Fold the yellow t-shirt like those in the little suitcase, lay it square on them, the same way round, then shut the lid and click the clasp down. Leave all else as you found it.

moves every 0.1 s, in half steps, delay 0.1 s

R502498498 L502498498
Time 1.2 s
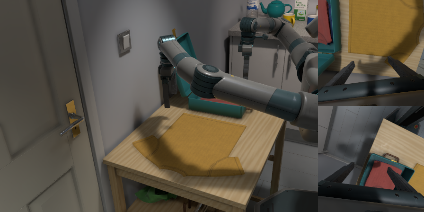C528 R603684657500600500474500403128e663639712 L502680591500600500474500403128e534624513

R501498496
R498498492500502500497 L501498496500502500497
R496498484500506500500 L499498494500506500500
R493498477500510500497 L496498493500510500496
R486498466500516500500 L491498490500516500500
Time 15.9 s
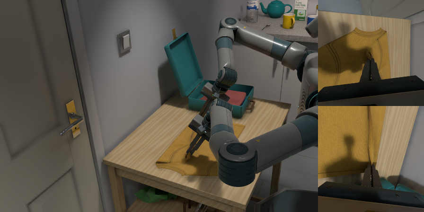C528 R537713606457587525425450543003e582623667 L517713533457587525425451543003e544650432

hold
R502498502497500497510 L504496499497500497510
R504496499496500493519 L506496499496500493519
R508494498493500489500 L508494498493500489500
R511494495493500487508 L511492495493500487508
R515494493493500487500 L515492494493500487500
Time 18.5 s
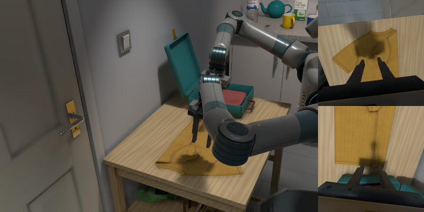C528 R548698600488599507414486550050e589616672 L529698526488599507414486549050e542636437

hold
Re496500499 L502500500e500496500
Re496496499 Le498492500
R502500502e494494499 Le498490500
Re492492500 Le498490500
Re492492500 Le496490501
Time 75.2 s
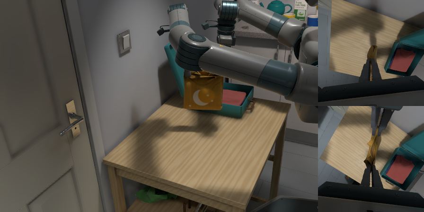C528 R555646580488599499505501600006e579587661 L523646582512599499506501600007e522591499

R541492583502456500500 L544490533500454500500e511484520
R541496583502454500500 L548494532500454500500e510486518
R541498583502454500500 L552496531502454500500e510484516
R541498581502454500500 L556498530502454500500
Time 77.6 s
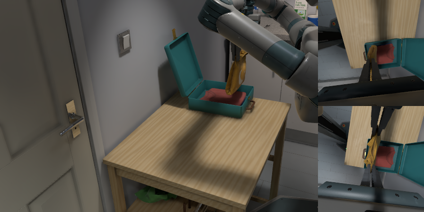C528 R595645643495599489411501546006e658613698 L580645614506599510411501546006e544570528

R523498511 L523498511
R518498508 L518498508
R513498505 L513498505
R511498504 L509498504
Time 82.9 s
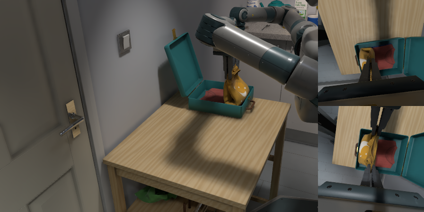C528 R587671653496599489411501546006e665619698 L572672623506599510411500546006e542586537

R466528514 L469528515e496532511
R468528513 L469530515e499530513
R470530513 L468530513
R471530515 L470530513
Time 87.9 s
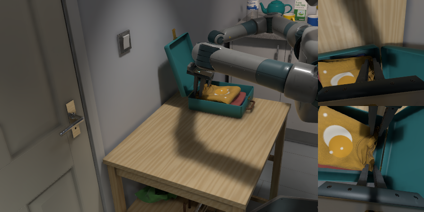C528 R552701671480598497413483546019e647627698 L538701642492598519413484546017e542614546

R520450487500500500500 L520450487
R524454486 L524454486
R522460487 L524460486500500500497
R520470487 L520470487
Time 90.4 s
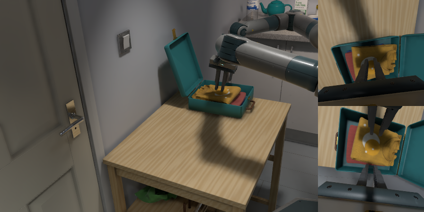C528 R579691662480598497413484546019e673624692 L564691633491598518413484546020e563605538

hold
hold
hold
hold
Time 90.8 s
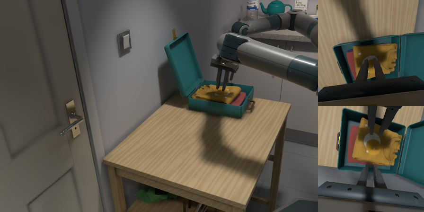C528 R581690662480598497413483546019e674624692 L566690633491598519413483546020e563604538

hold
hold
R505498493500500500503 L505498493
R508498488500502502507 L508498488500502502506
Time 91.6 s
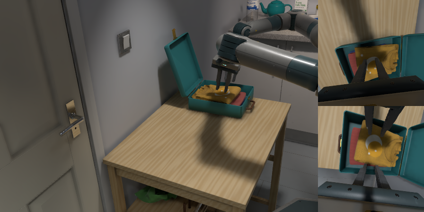C528 R582690660479598497413482547032e675624692 L567690631490598519414482547032e562603535

R527500457501506504500 L523498464503506503500
R527500457501506504506 L523500464503506503506
R527500457501506504500 L522500462503506503500
R525500455501506504505 L522500462502506502505
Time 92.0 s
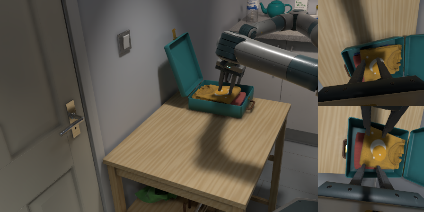C528 R586691652476597499416480550043e677624692 L570691625489597522416479550043e559600531

R525500455501506504500 L522500462502508502500
R525500457501506504500 L521500465502508502500e492484481
R521500466501506504500 L518500471502506502500e495486487
R517500474 L514498478502504502500e496492491
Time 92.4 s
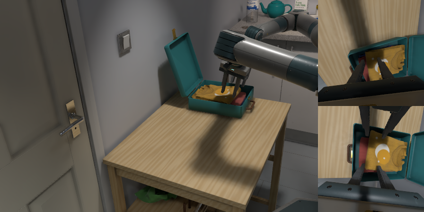C528 R590691645474596501418477553048e678624692 L573691619489596524418477553048e557598527

hold
R506498490500500500503 L504498491500500500503
L503498495500500500500
hold
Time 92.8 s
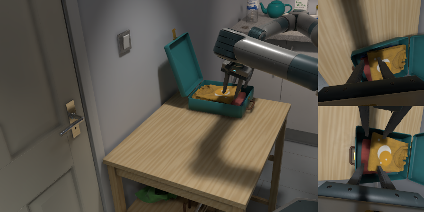C528 R591691643473596501419477554051e678624692 L574691617488596524419477554051e556596525

hold
L502498498
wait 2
R500502500 L500502500
R498506502 L498508502
R500514502500502500500 L501516504
R500522502 L500522502
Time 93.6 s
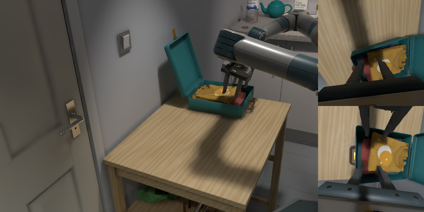C528 R591692643473596501419477554051e678624692 L574692617488596524419477554051e556597525

R502526500 L502526500
R502530498 L502528498
R502530498 L502528498
R502528498 L502528498
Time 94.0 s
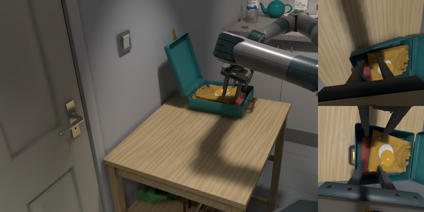C528 R591696644473596501419477554051e678626692 L574696618488596524419477554051e556600526

R502524498 L502524498
R502518498 L502520498
R502512498 L502512498
R500506498500500502497 L500506498500502500497
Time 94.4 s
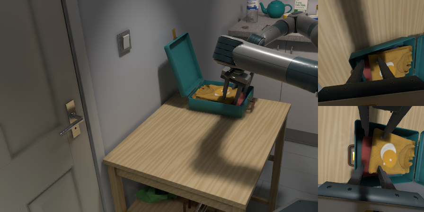C528 R591700644473596501419477554051e678627692 L574700618488596524419477554051e556603527

R496502501 L496502501
R493500504500500500497 L493502504500500500497
R493500504 L493500504
R493500504500500500497 L493500504500500500497
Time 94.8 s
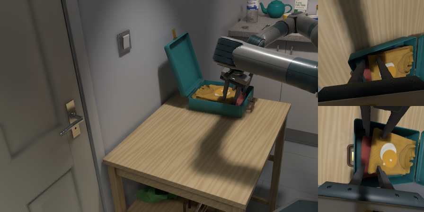C528 R591701644473596501419476554045e678627692 L574701618489596524419477554045e556604527

R493500504 L495498503
R495498503502500500497 L495498503500500500497
R494498501 L494498501
R494498501500500500497 L494500501502500502497
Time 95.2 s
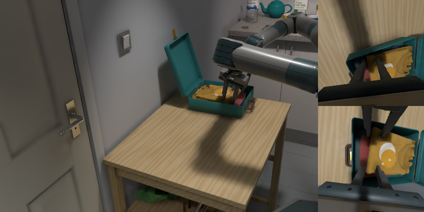C528 R589702645473596501419477554039e677627692 L572702619489596524419477554039e556605528

R494498501 L494500501
R494498501500500500497 L495500503500500500497
R495498503 L495498503500500500500
R493500504500500500497 L495498503500500500497e503502505
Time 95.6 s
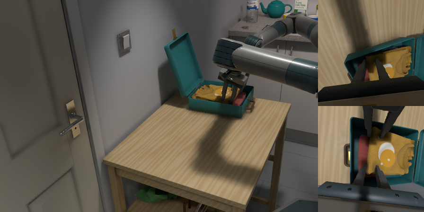C528 R588702646473596501419477554033e676628692 L571702620488596525419476554033e556605528

L494498501e503500505
R496500501500500502497 L494498501500500500497
R498498500
R500498500502500500497 L500498498500500500497
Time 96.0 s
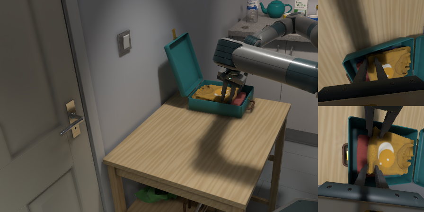C528 R587702646473596501419477554027e676628692 L570702621489596525419477554027e556605528

R500498498
R500498498500500500497 L502498498500500500497
hold
R502498498500500500497 L500498498500500500497
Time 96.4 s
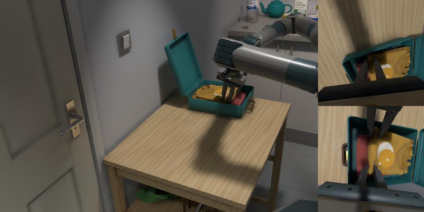C528 R587702647473596501419477554021e675628692 L570702621489596524419477554022e556605528

hold
R502498498500500500497 L502498498500500502497
hold
R502498498500500500497 L502498498500500500497
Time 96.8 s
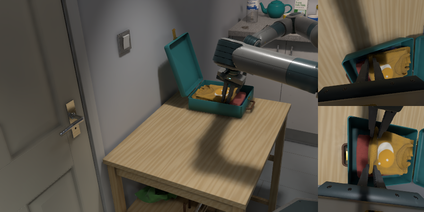C528 R587702647473596501419477554016e675628692 L570702621489596524419477554016e556605528

hold
R502498498500500500497 L500500498500500500497
hold
R502498498500500500497 L502500500500500500497
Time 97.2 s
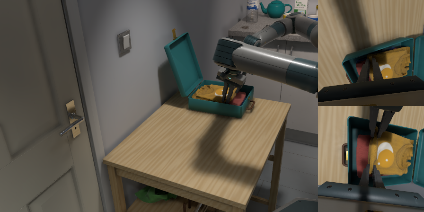C528 R587702647473596501419477554012e675628692 L570702621489596524419477554012e556605528

hold
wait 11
R502498500 L502498498
L503498497
R504496499 L505496497
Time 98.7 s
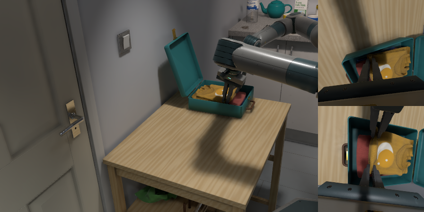C528 R587702647473596501419477554010e675628692 L570702621489596524419477554010e556605528

R506494499500498500500 L507494496502498502500
R508492498 L510494498
R510492500500496500500 L514492497500496500500
R512492499 L516492498500496500500
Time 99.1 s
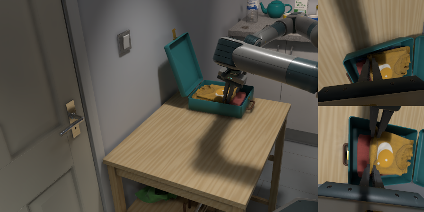C528 R588701647473596501419477554010e676627692 L571701621488596525419476554009e556604528

R515492501502496500500 L518492498500496500500
R516492500502496500500 L520492497500496500500
R516492500500496500500 L520494497500496500500
R516494498500496500500 L520494497500496500500
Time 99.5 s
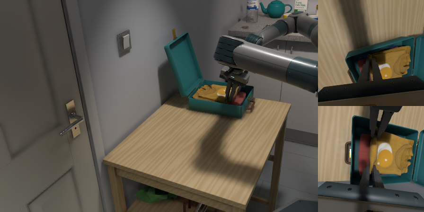C528 R590700647473596501418477552010e678627692 L574700621488596524418476552009e557603529

R516496498500496500500 L519496496500496500500
R516496498500494500500 L521496495500494500500
R516496500 L521496495
R516498500500494500500 L522498497500496500500
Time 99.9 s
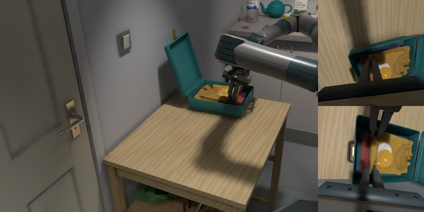C528 R592700647473596500416477549010e681626692 L577700620487596524416476549009e558603530

R516500498 L522498497500496500500
R516500498500496500500 L520500497500496500500
R516500498500496500500 L520502497500494500500e509498510
R514500499500496500500 L518502496e509496510
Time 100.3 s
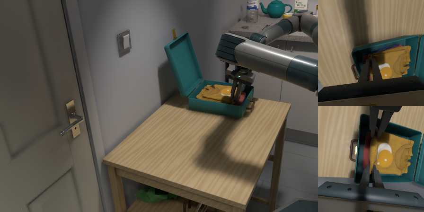C528 R595700647473596499415477547010e684625692 L580700620486596523415476547009e559602532

R514502499500496500500 L516502496500496500500
R512502499 L514502497
R510502498 L512502497500498500500
R506502499500498500500 L510502498
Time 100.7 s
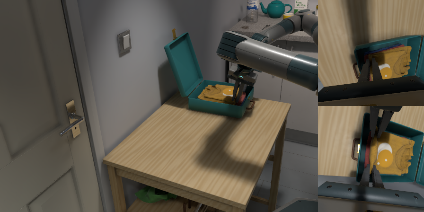C528 R596701648473596498414477546010e687625692 L582701620486596523414476546009e560601533

hold
R504500499
L503500497
hold
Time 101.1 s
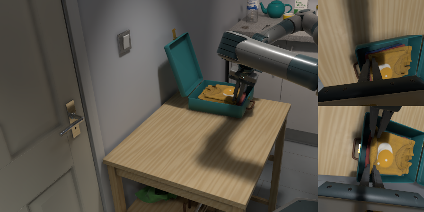C528 R597701648473596498414477545010e687625692 L583701620486596523414476545009e561601533

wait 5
R503498495 L503498495
R506496492 L507498494
R508496492 L508498492
R509496494502500500506 L509498494500498500507
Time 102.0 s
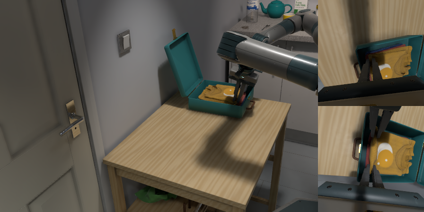C528 R597701647473596498414477545010e688625692 L583701620486596523414476545009e561601533

R507498494 L507498494
R505498495500500500510 L505498495500500500510
R503496495 L503496495
R502492498500500500506 L503492497500500500506
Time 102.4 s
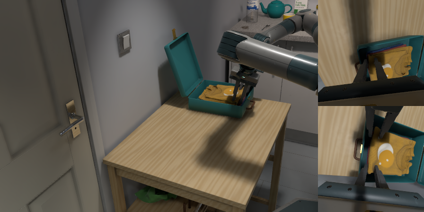C528 R598701647473596498414477545026e688625692 L584701619486596523414476545026e561601534

R502486498 L503486497
R502480498 L502480498
R502470498 L500470498
R500462498 L498462498
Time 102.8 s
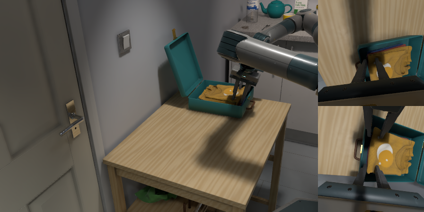C528 R599700647473596498414477545032e688624692 L585700619486596523414477545032e561600533

R494456501 L496458501
R490456502500500500497 L491456504502500500497
R481460508 L481460508
R470466513 L470466513500500500497
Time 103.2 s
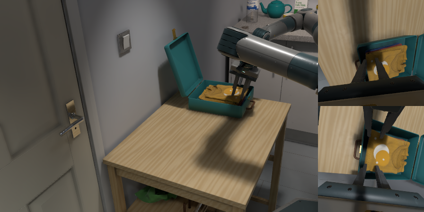C528 R598694647473596498414477545032e688623692 L584694619486596523414476545030e560597532

R458474524502500500497 L455474517498500500500e502496502
R446482535504500499500 L439482522497500503497
R433494540504500499497e450504505 L428494527
R427504541e443504503 L423504532498500502497
